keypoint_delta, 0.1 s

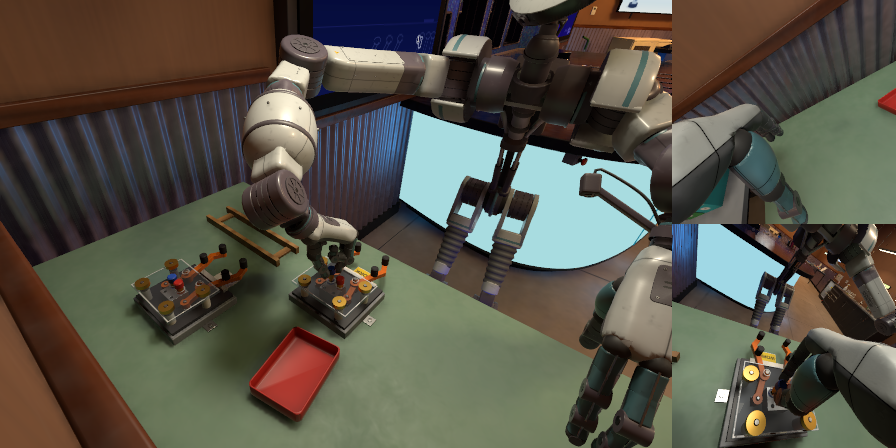R 12 501 560, 4 100 2, 89 -4 45, 4, tips 22 41 153, 25 74 155, 9 56 78. L 311 359 222, -1 100 0, 55 1 84, 119, tips 21 14 152, 30 -130 154, 6 -130 154. Base. Camera 600, 2 56 83, 100 -4 0

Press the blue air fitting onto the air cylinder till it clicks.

R500504500504501502496501498t502515496i502485495m500500500 L500500500i500500500m500500500 B500500500
